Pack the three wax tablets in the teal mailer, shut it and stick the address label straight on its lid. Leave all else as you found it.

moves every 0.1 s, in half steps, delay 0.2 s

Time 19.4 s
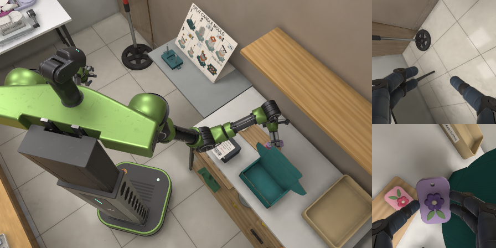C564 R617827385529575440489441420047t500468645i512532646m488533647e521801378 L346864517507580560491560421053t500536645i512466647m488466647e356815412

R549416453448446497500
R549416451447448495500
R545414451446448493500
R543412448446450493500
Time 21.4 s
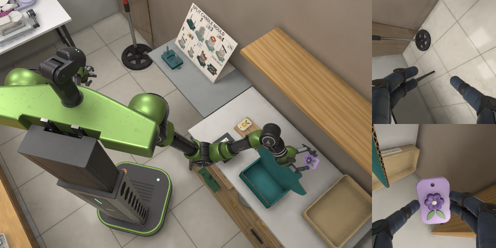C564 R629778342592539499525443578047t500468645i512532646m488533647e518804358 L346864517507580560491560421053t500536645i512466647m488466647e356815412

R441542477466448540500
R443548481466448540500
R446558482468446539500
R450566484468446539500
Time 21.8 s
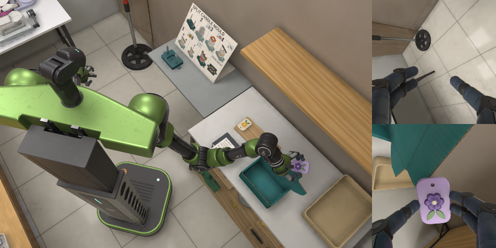C564 R620783338580558513511463592047t500468645i512532646m488533647e517805354 L346864517507580560491560421053t500536645i512466647m488466647e356815412

R455578488468446539500
R460586492468446539500
R466602498468446539500
R473618502467448537500
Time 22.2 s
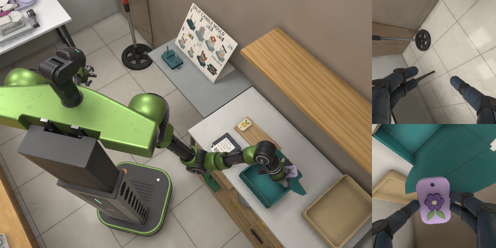C564 R611795336558578522487483598047t500468645i512532646m488533647e514807352 L346864517507580560491560421053t500536645i512466647m488466647e356815412

R479634511468448536500
R483636518471452532500
R487626520475460527500
R487602517480468522500
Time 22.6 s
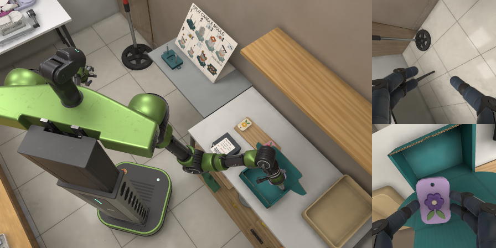C564 R606815336532593519459495591047t500468645i512532646m488533647e509809353 L346864517507580560491560421053t500536645i512466647m488466647e356815412

R492564510487480513500
hold
R497506499
hold
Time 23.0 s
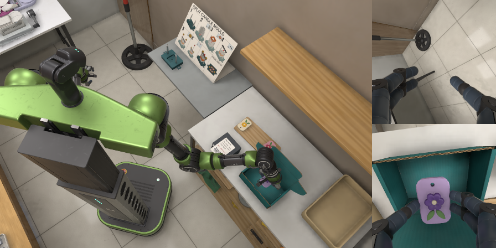C564 R603835339514598511440500580047t500468645i512532646m488533647e505811356 L347864517507580560491560421053t500536645i512466647m488466647e356815412

hold
hold
R498514501498500504500
R497532502494500509500
R498554504491500515500
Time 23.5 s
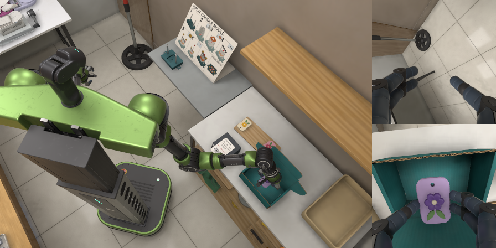C564 R603836339514598510440500580047t500468645i512532646m488533647e505812356 L346864517507580560491560421053t500536645i512466647m488466647e356815412

R499566506489500516500
R500570504488500515500
R502570503490500511500
R502564503494500509500
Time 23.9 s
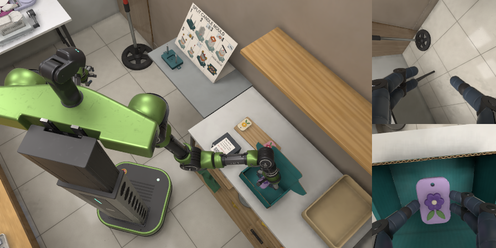C564 R603845340505600505440499580047t500468645i512532646m488533647e506811357 L346864517507580560491560421053t500536645i512466647m488466647e356815412

R501556502496500505500
R500542500
R499528498498500501500
hold
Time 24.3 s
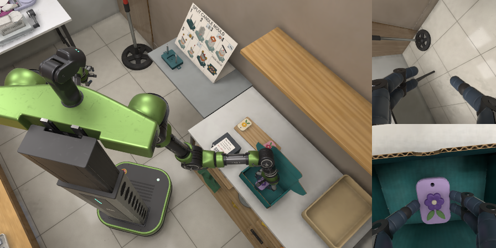C564 R604857341500600501440500580047t500468645i512532646m488533647e507811358 L346864517507580560491560421053t500536645i512466647m488466647e356815412

hold
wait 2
R497496499t500506499i500494499m500494499
R497492499t500499500i500499500m500499500
R497488499t500499500i500502500m500502500
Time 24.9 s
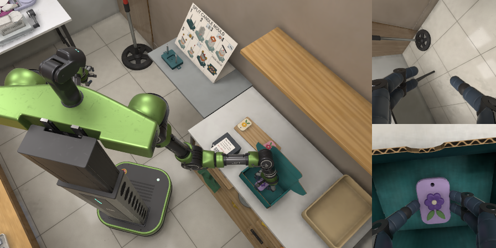C564 R604859341500600500440500580047t500468645i512532647m488533647e507811358 L346864517507580560491560421053t500536645i512466647m488466647e356815412

R497480499t500498500i500503500m500503500
R497466499t500497500i500504500m500504500
R497444502t500492500i500508500m500508500
R490410511496502498500t500484500i500515500m500515500
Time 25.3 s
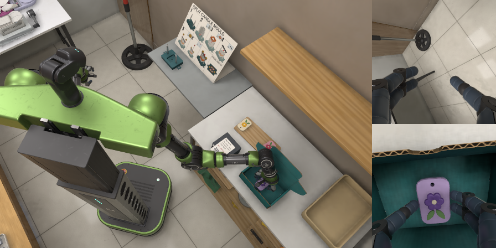C564 R604857341500600500440500580053t500465645i512535647m488535647e507811358 L346864517507580560491560421053t500536645i512466647m488466647e356815412

R478380525491504496500t500484500i500515500m500515500
R458370547486506492500m500510500
R440374563483506492500
R428386577482508490500
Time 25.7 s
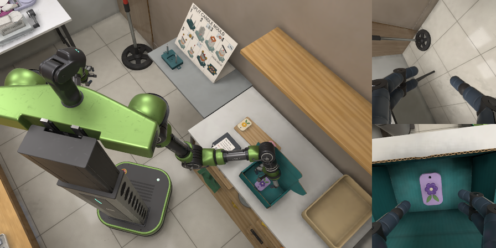C564 R601839344502600496441505581085t500449645i512551647m488551647e507811361 L347864517507580560491560421053t500536645i512466647m488466647e356815412

R423394588483508487500
R428406601483504487500
R440414612483498487500
R467428626483490492500
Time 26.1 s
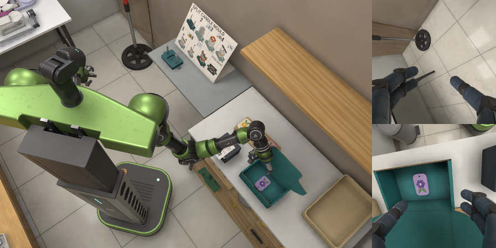C564 R588820359510598485445518582088t500447645i512552647m488552647e501813367 L346864517507580560491560421053t500536645i512466647m488466647e356815412

R495442637483482496500
R526462641486476500500
R551484635487474501500
R572522608494482499500
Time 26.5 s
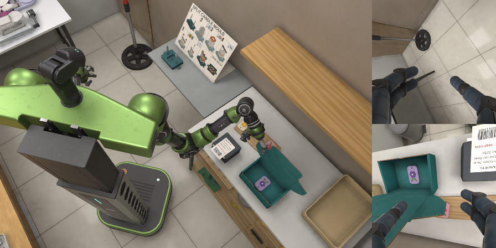C564 R585810378516596477441528576088t500447645i512552647m488552647e501812374 L346864517507580560491560421053t500536645i512466647m488466647e356815412

R586558574504492495500
R594590534514506496500
R597608506521516503500
R599618488528524515500
